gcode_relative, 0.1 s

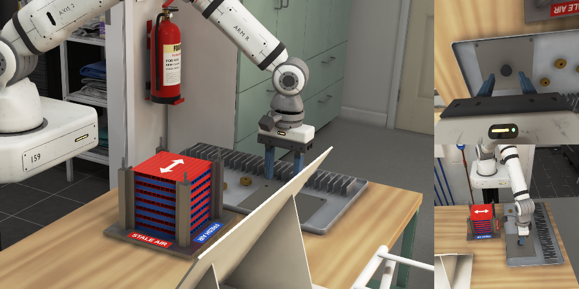R 667 186 73, -1 -1 -100, -100 1 1, 52. Base. Camera 1181 -1059 643, -45 82 -35, 87 49 3

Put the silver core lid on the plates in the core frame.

G91 G1 X-0.3 Y-0.3 Z-1.9
